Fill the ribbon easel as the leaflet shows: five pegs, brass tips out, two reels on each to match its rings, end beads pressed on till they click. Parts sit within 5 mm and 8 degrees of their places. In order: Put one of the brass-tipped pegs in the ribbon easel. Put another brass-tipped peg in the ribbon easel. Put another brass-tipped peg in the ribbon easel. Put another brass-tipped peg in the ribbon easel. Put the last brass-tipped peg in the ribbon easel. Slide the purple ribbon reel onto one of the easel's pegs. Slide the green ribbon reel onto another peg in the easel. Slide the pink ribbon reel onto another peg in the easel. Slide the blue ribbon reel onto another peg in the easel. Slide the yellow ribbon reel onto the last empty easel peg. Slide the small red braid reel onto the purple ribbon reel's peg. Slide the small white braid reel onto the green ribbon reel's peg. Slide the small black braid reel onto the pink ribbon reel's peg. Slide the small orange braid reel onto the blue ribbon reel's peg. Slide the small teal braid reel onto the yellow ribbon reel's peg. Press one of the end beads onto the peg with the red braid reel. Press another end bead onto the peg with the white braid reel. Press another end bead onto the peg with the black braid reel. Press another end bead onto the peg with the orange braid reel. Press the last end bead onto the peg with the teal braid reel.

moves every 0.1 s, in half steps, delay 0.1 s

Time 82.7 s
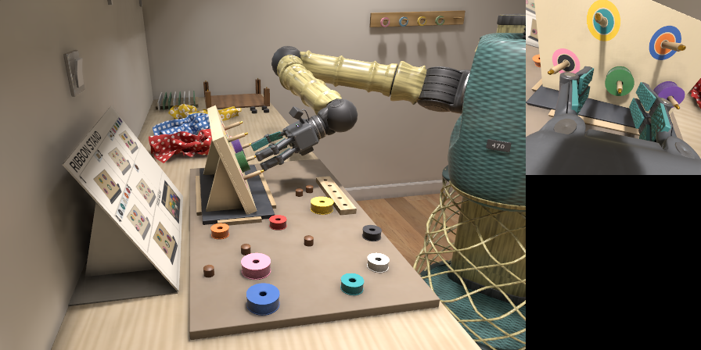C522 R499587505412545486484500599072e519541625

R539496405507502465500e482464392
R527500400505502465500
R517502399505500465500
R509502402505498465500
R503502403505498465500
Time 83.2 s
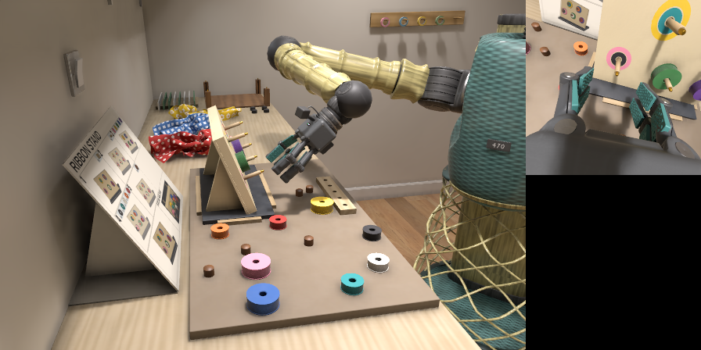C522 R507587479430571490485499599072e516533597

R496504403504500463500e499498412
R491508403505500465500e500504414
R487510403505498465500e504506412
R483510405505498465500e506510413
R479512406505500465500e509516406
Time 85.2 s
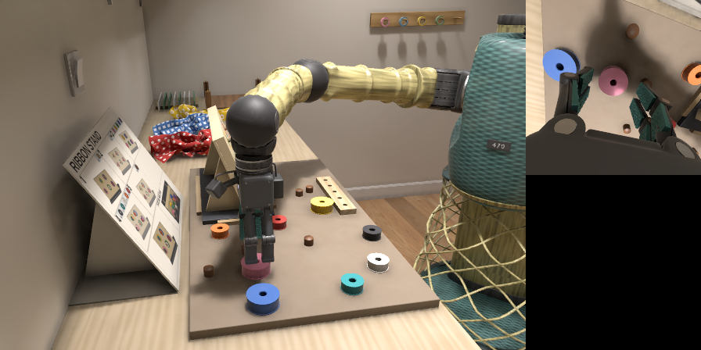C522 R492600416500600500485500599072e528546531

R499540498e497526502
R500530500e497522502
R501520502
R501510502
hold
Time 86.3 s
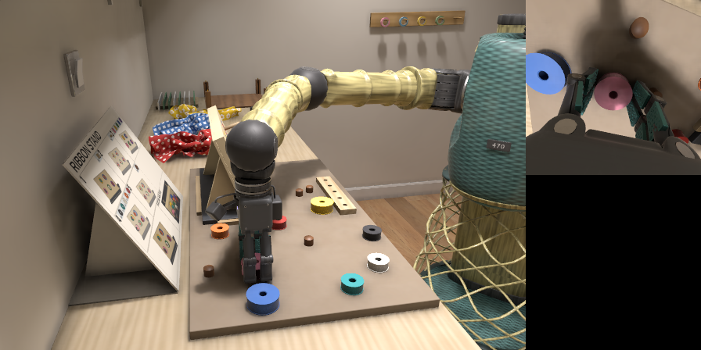C522 R492609416500600500485500599053e527550531

R500500500500500500490
R500500500500500500490
R501492502499500503490
R501478502499500505500
R505460509497500511500
R510446522497500518500
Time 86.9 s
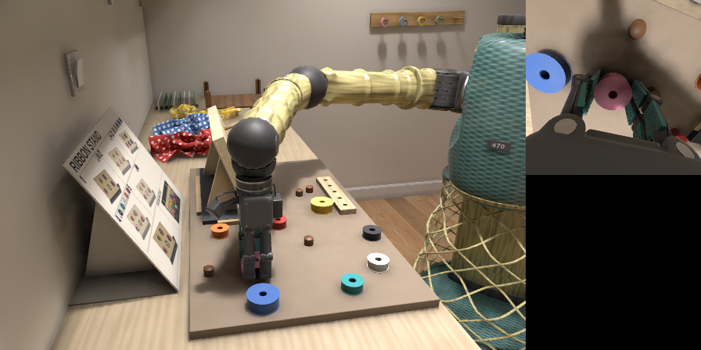C522 R492607417498600500485500599053e527549532

R514440543496500528500e477454567
R517446560496500533500e474458585
R521456567494498534500
R521466567494498534500
R519472568496500533500e486468575
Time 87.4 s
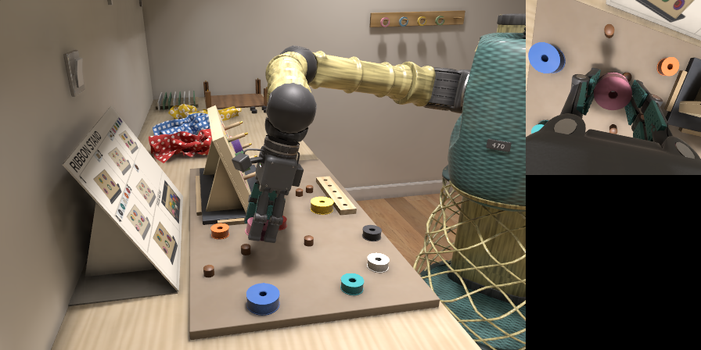C522 R496594429472596495484501599053e521537551

R520478569497502534500e490472573
R518482570495500535500e491478568
R517486569495500535500e494482564
R517488569497500534500e495486559
R517488569497500534500e496492556
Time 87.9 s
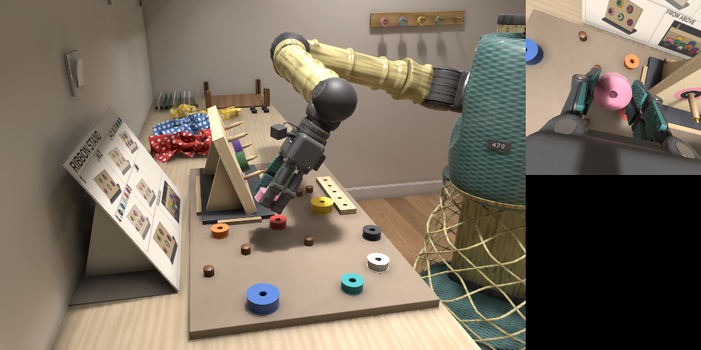C522 R501588449440579490484501599053e518529575

R517490571495502535500
R515492572495502535500
R514494575495500535500
R513494576495500535500e498506555
R508496577496502533500e497514553
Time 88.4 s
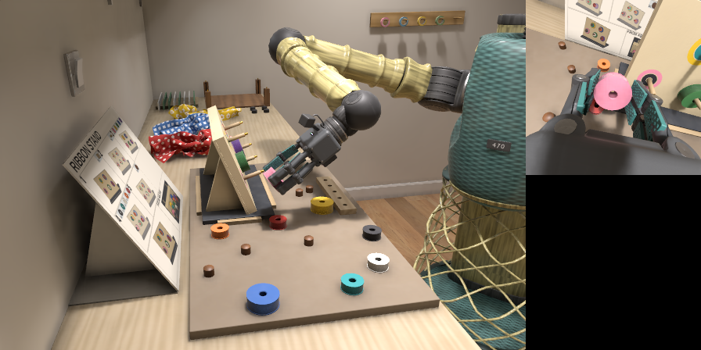C522 R506586469418555486483500599053e517528590

R502498573497502530500
R494502557498502524500
R486506536499502517500
R486506515499502510500
hold
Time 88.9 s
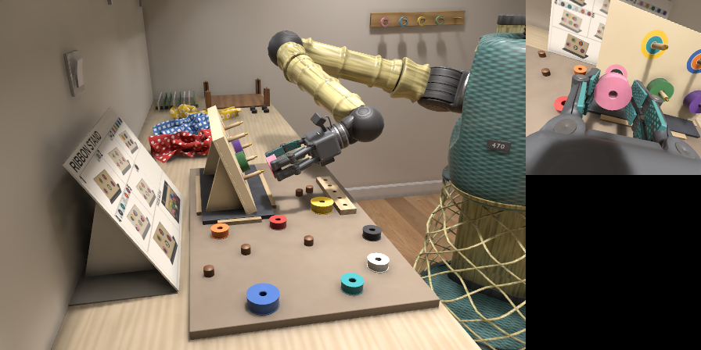C522 R504586484408535485484500599053e517531600

hold
hold
R496502500
R490504499
R485504498
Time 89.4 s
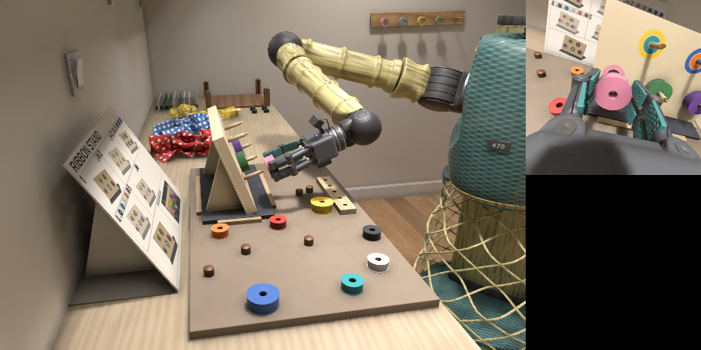C522 R503587485407534485484500599053e517532600

R482506497
R476508495
R471510494
R466512494
R466512494
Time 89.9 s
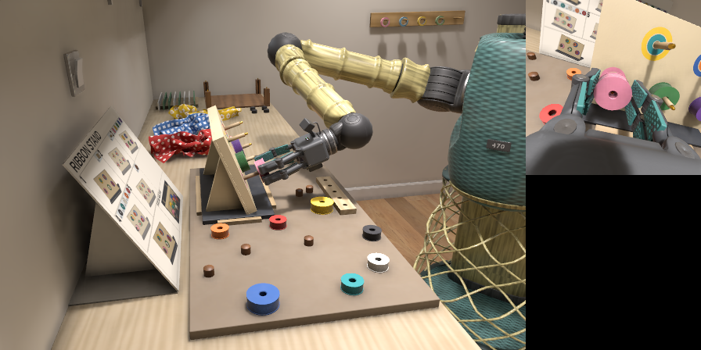C522 R498589484407534486485500599053e517533601

R469510495
R476508495
R485506498500500500500
R492504498
R496500498
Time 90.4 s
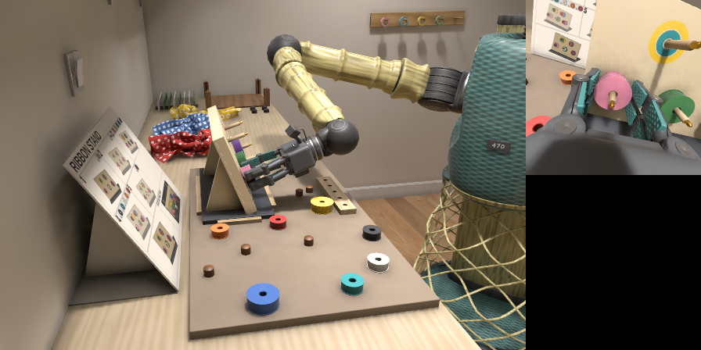C522 R490592483407534486485500599053e516534601

R499500498
hold
hold
R500500500500500500519
hold
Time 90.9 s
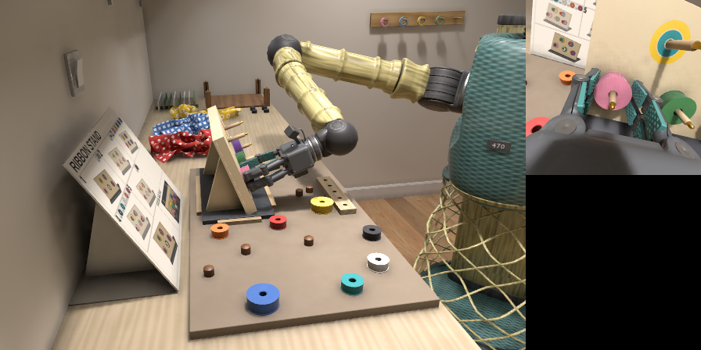C522 R490592482407534486485500599053e516534601

hold
hold
R510496501e499504503
R527490503e499502503
R549482497501500495500
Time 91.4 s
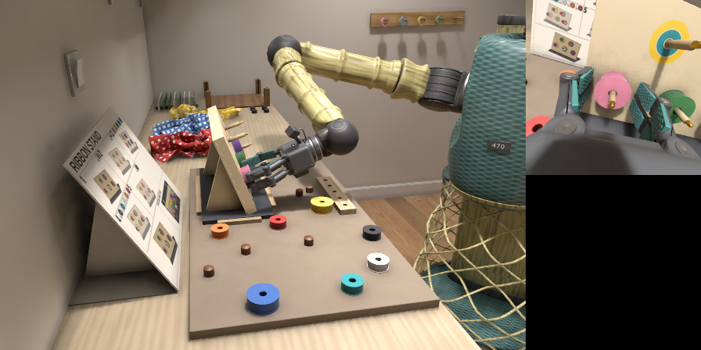C522 R492591483407534486485500599072e516534601

R569476483502500485500
R574478456504500475500
R566484426507500468500e504474424
R551492405506500464500e505476411
R536498395507500461500e508484407
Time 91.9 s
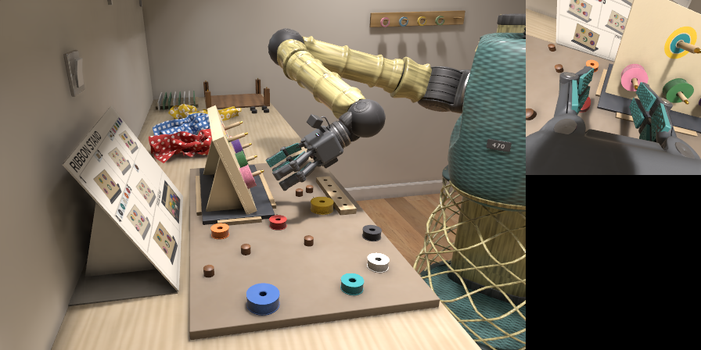C522 R508587468418556487484499599072e518528586

R521500394507500461500e509494409
R510504394504500460500e509502413
R501504395504500460500e511506417
R494506396504500460500e513512416
R488508398505498462500e515518415
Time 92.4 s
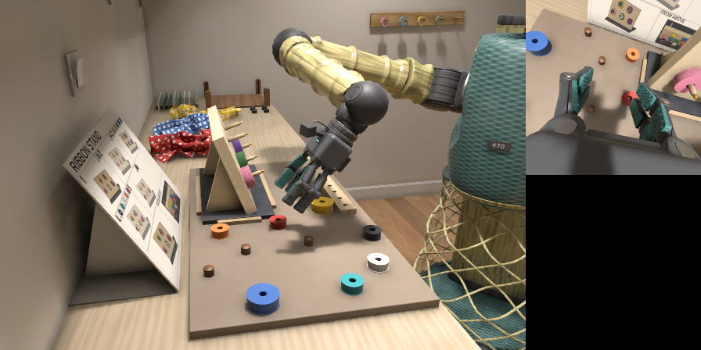C522 R511587440443582492485499599072e521528562

R484510398505498462500e518524408
R478512399505500462500e522532403
R471514396504500463500e528540395
R470516402503500466500e536540395
R468518410502500468500e543540391
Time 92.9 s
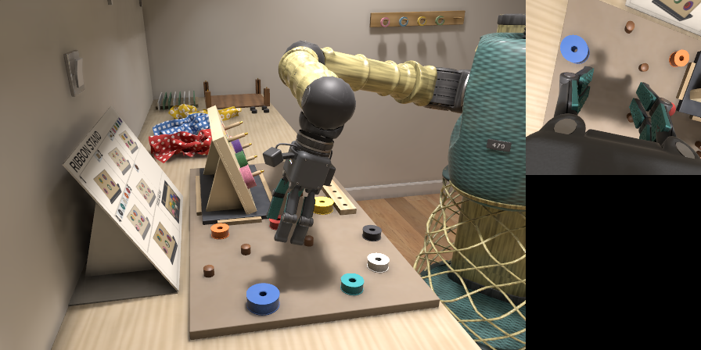C522 R505591413476597497485499599072e528537534

R468516419503500473500e552536395
R470518429501500478500e555538400
R472520440502500485500e563536402
R475522454502500487500e563534414
R483522468501500490500
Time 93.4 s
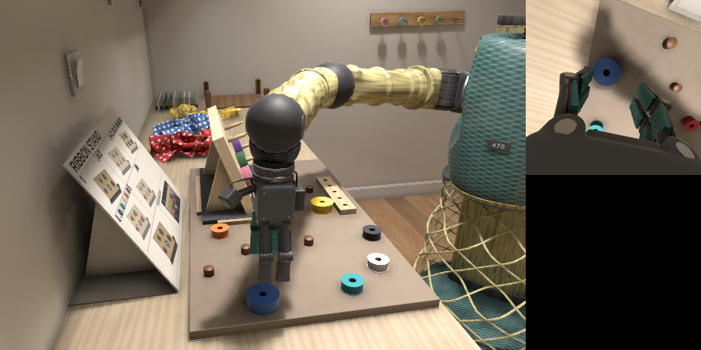C522 R498595396496600500484500599072e541545511

R488518484500500496500
R492508495
hold
hold
R500500500
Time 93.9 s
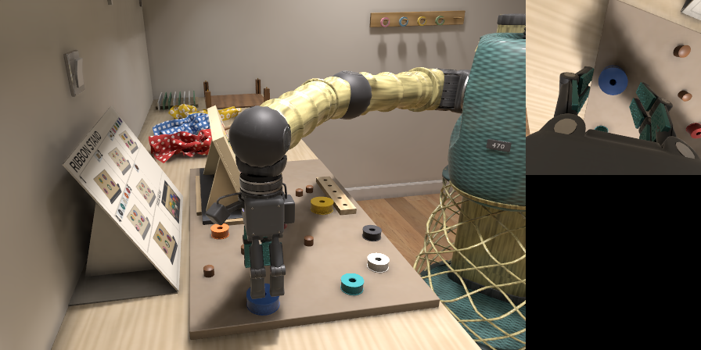C522 R496598393500600500484500599072e549549500

R499508498
R497522499502500499500
R496536498
R499540498
R500536500
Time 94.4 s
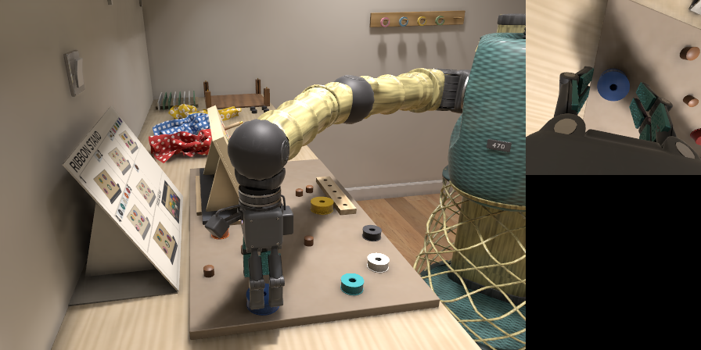C522 R495605392500600501484500599072e550552499

R500526500
R500516500
R502506499
R501500502
hold
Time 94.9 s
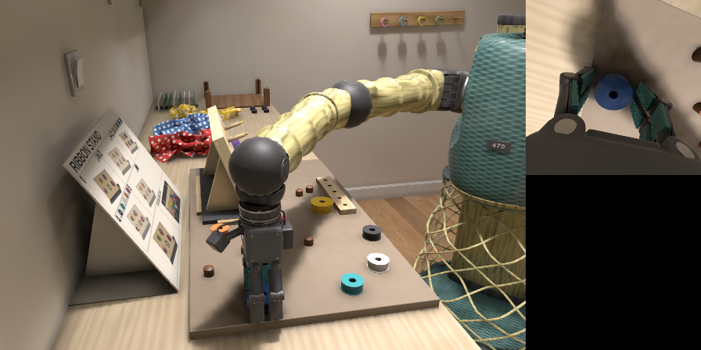C522 R495609392500600500484500599072e549554499

hold
R502498499500500500460
R502498499500500500460
R500500500500500500460
R500500500500500500490
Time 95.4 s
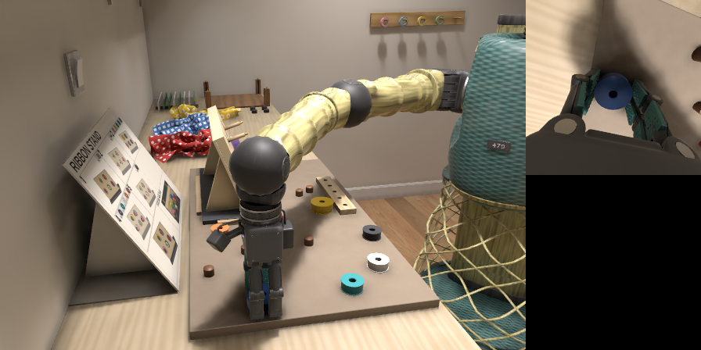C522 R495609392500600500484500599054e549554500

R499494503499500503490
R501480506499500503490
R502466520499500505500
R503460540499500510500e442468579
R503458561496500514500e426464602
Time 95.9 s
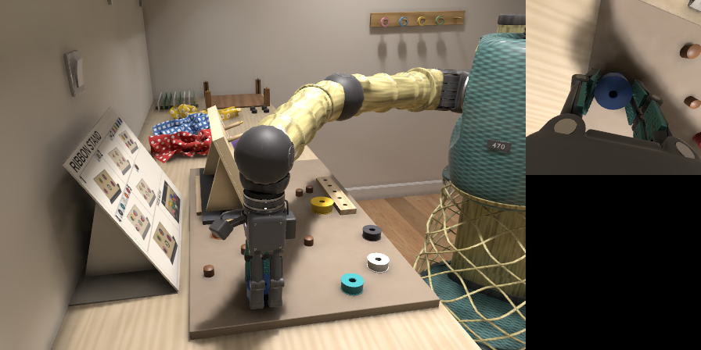C522 R496604395496600500485499599054e545551504

R505458579498500515500e428460617
R506458589497500518500e434456620
R509458597496500521500e443454624
R509460602497500523500e454458618
R508460604498500524500e463462617
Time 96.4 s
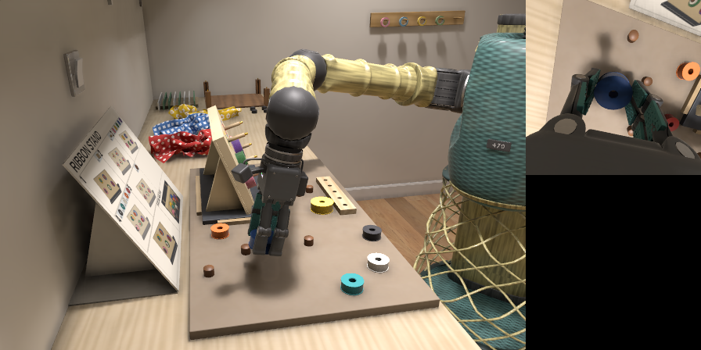C522 R497593418477597496484500599054e527539535

R506462604497500527500e471464612
R507464605497500527500e477468611
R507464605497500527500e483474608
R507466605497500527500e488478605
R505466606497500530500e492482605
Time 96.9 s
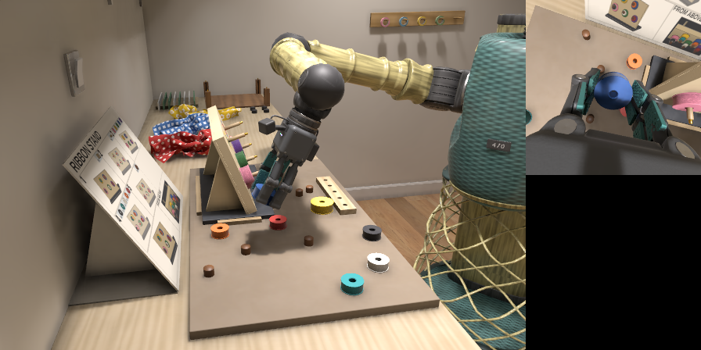C522 R499583449451586492484500599054e518529573

R505468606497500530500e496488603
R505468606497502530500e498494603
R503470607496502528500e502500601
R500470607497502527500e505506602
R499470608498502529500e507512603
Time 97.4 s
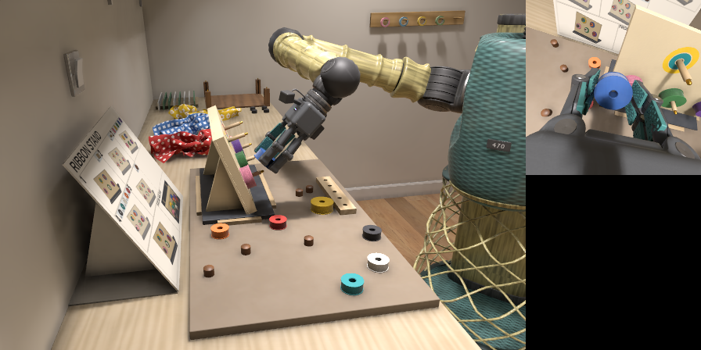C522 R500576475431571488484501599054e518528596

R497470609497502530500e511522605
R496472607496500528500
R493474606497500527500
R488474609497502527500
R482476606496502525500
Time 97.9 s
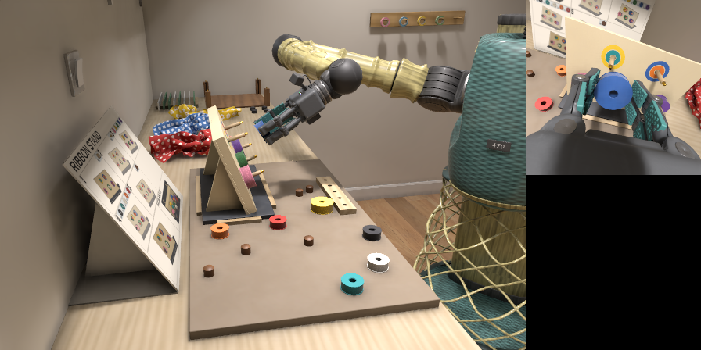C522 R499569504415551485483500599054e521535626

R474484594497502523500
R469492577498502520500
R467500547499502514500
R470502520501500509500
R481504504500500504500
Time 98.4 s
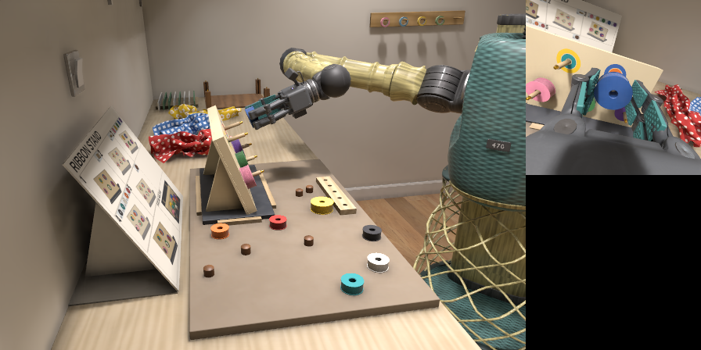C522 R492566524408535485484500599054e529548651

hold
hold
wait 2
R500498500
R499500498
R496504498
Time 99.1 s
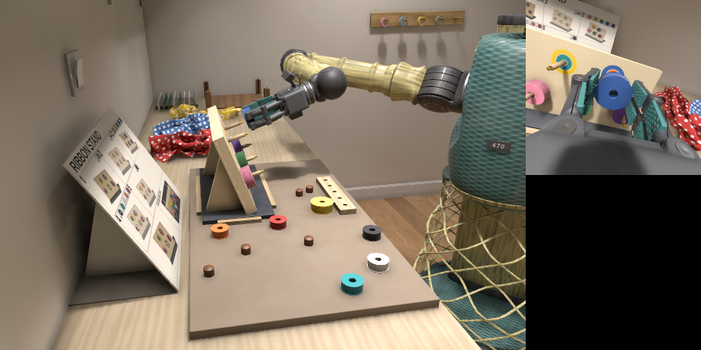C522 R490566524407534485484499599054e529549652

R492508495
R488508495
R481506495
R474508495
R469510495
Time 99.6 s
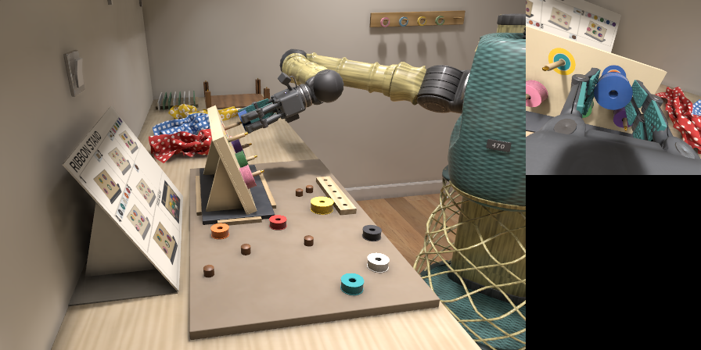C522 R487568523407534485484499599054e529549651

R466512494
R469512495
R474510495500500500500
R479506496
R486504496
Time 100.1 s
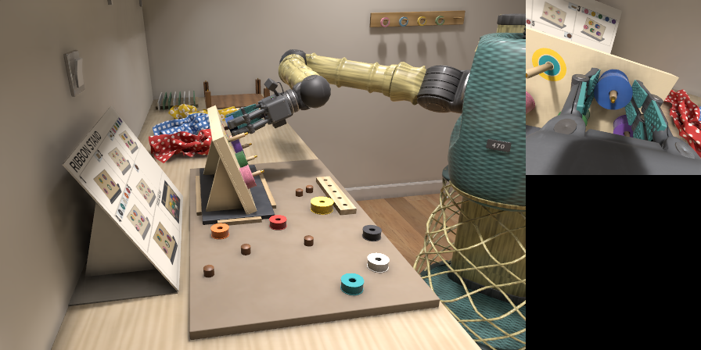C522 R478572522407534486484499599054e528549650

R492502498
hold
hold
R500500500500500500518
hold
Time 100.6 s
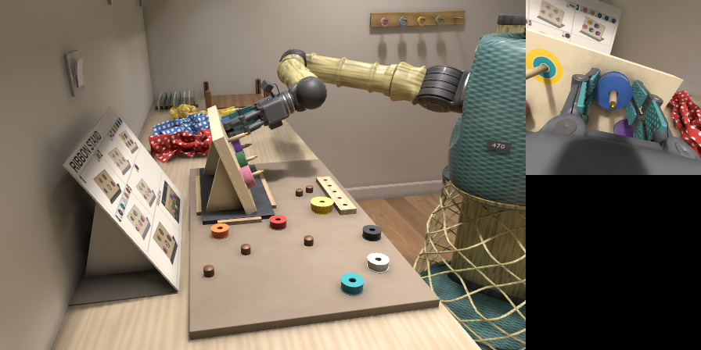C522 R476572522407534486485499599054e528549650

hold
hold
R507496500
R524490502
R546484503501500495500
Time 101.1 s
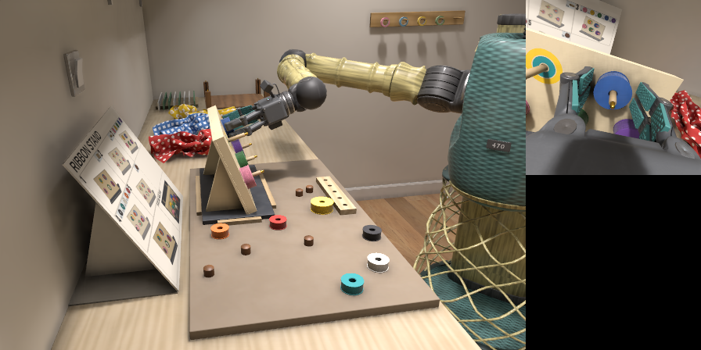C522 R477572522407534486485500599072e528549650

R568482497504500484500e497490495
R578486486505500474500
R579498472506500466500
R573506462506502464500
R567516456505502462500
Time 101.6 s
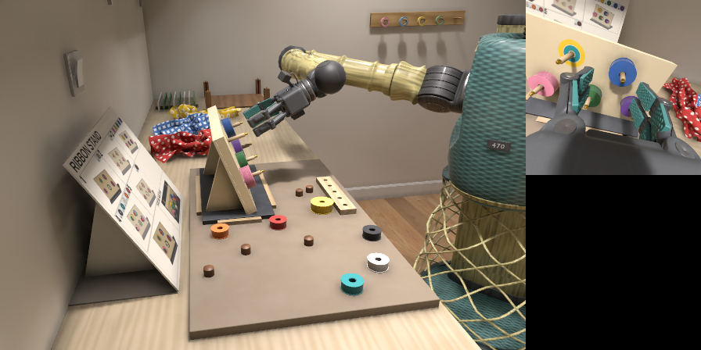C522 R495570519416553487484499599072e526542643

R560520453505500462500
R553522452505500462500
R550524452507500461500e484474437
R548526451507500461500
R545530450505500462500
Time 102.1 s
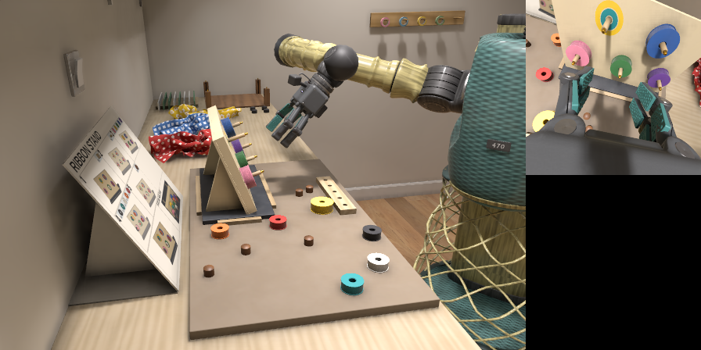C522 R509575507436576490484499599072e523535630

R544530448505500462500
R544532448505500462500
R544534448505500462500e489494442
R543538447505500462500e488502440
R542542445505500462500e488506440
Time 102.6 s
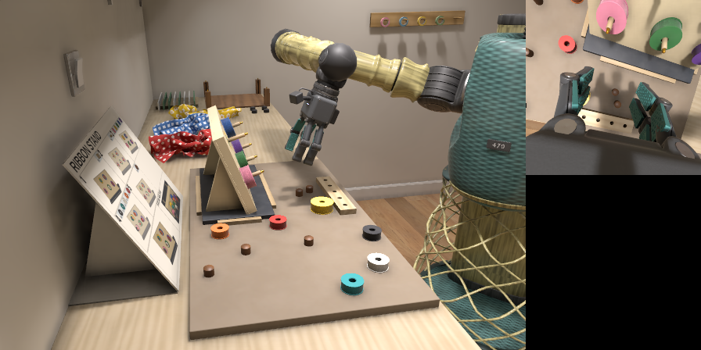C522 R522584493469595496484499599072e519530611

R539546449505500465500e489512442
R535548454503500470500e489516451
R529544462504500475500e491520457
R518536475502500480500
R509524488500500488500
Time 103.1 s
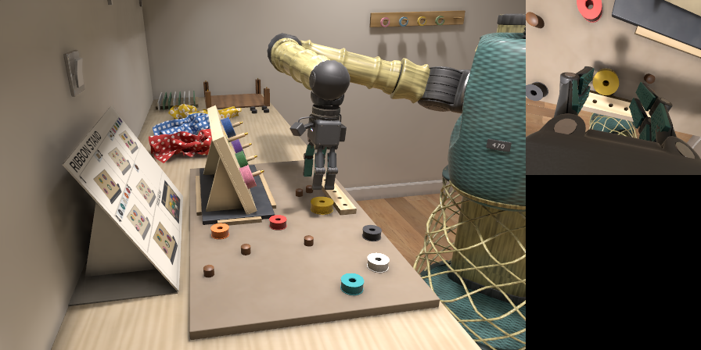C522 R531596480497600500484499599072e516534598

R503510498
hold
R500500500
hold
hold
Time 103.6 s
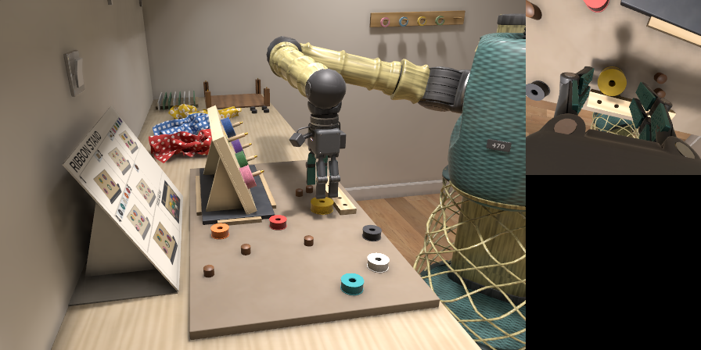C522 R532598480500600500484500599072e516535598

R503516498
R505532497500502500500
R503542498
R500540500
R500534500e496518498
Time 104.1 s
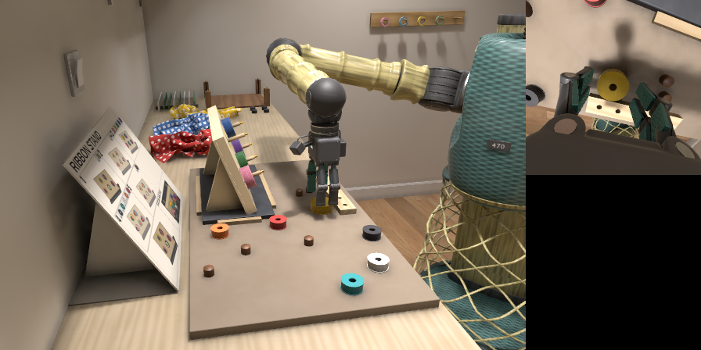C522 R532604479500600500485500599072e516536597

R500522500
R502510499
hold
R502500499
hold
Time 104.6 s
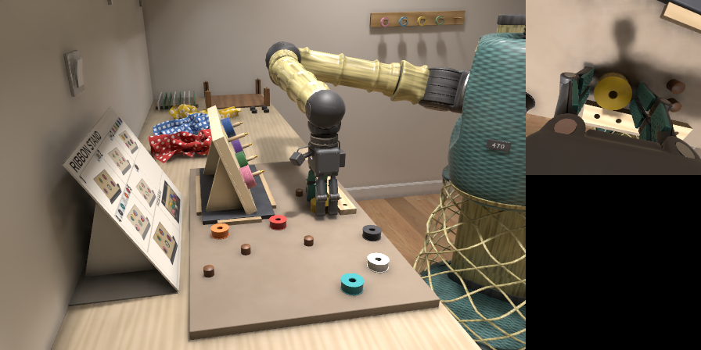C522 R532609479500600500485500599072e515539597

R500500500500500500460
R500500500500500500460
R500500500500500500460
R502500499500500500460
R500498500500500500490
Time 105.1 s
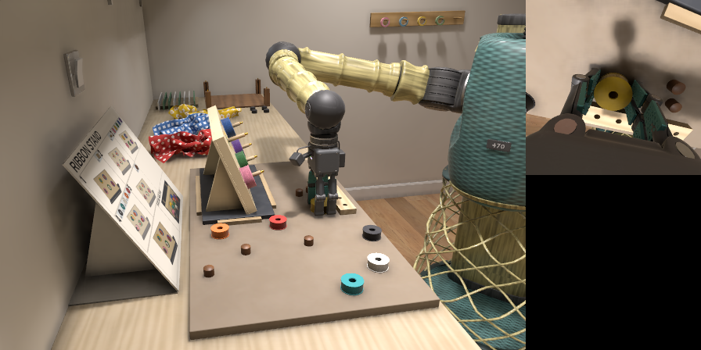C522 R532609479500600500485500599053e515539597

R500486500499500503490
R499472503500500507490
R494458506499500517500
R486448511496500525500e506476515
R479444515495500531500e507480519
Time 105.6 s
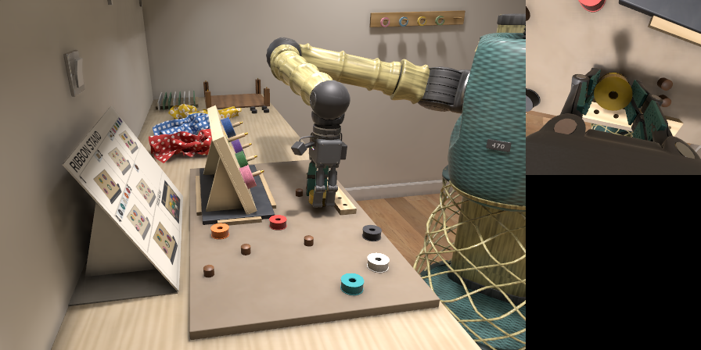C522 R531603480491600499485500599053e516536598

R473446518494500534500
R471448517495500535500
R471450517495500535500
R470454520496500537500
R470458520496500537500
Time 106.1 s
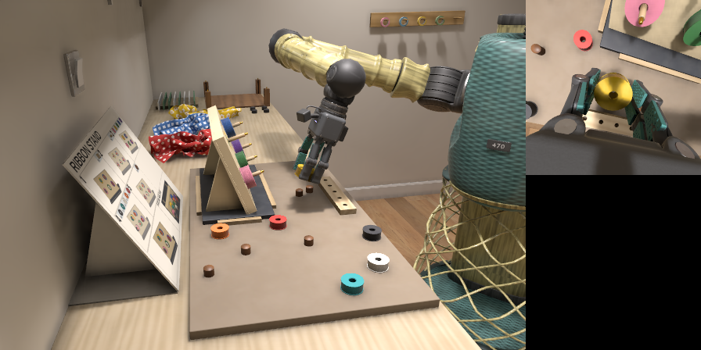C522 R522588486458590493485500599053e518528606

R469460518496500537500e504494519
R468460517494498536500
R467464519494500536500
R467462519494500536500
R465462519496500537500
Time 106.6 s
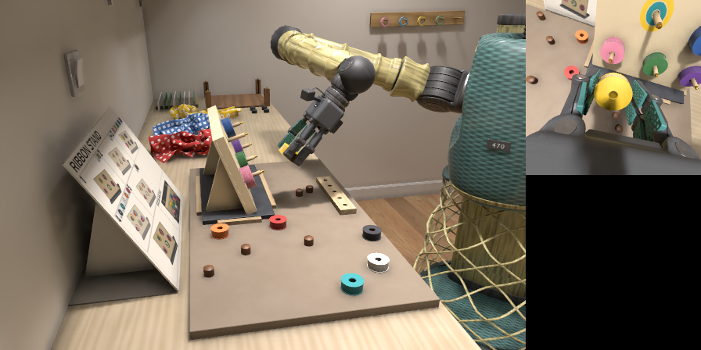C522 R513577491431571489484500599053e520527612

R462462518496500537500
R460464519494500536500
R456466519495500535500
R454470516496500533500
R456478512496500528500e500516523
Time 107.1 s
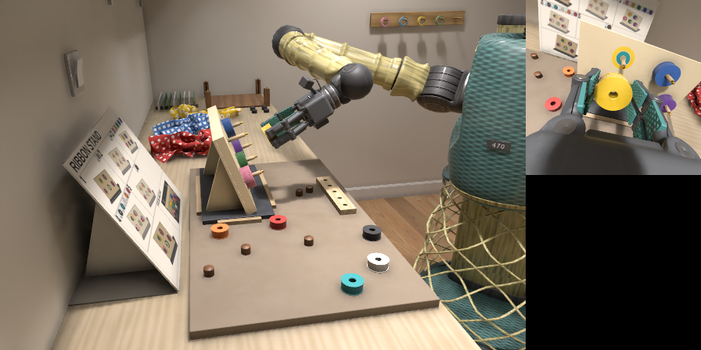C522 R501568496412545486484499599053e521528619

R465490507496500521500e498520515
R474498504499500514500
R488500500500500507500
hold
hold
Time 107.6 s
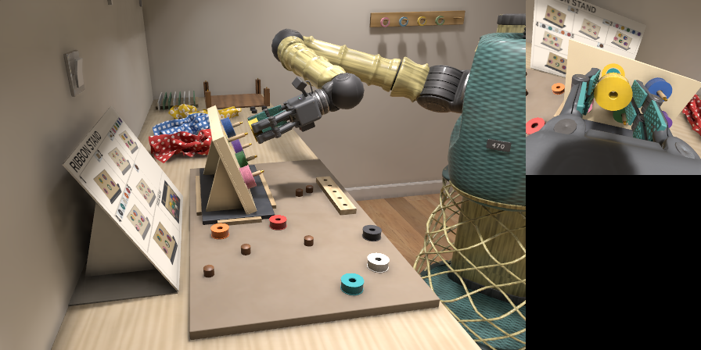C522 R495567497407534486484499599053e521530621

hold
R492500495
R487502494
R484504493
R482506497
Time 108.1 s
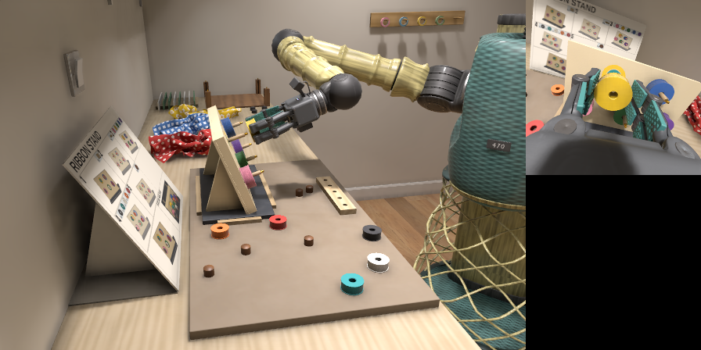C522 R493567497407534486484499599053e521530621

R476508495
R471512494
R466512494
R466512494
R472510496
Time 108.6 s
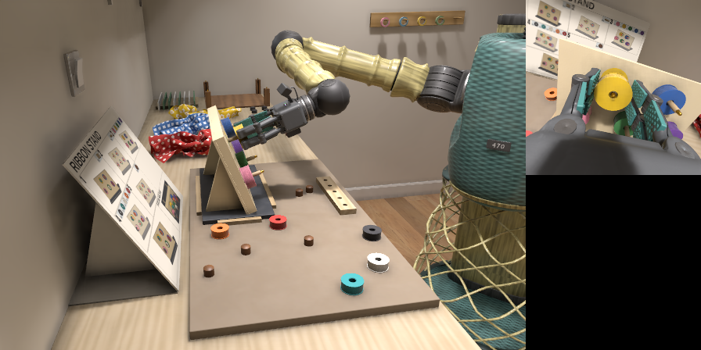C522 R484571495407535486485499599053e520532620

R478508494
R484506496
R489504497
hold
hold
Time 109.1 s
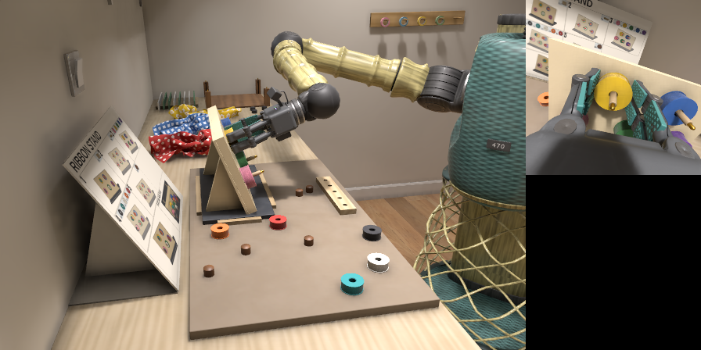C522 R480572494407534486484499599053e520532620

hold
R500502500500498500515
hold
R500500500500500500500
hold
R504496500
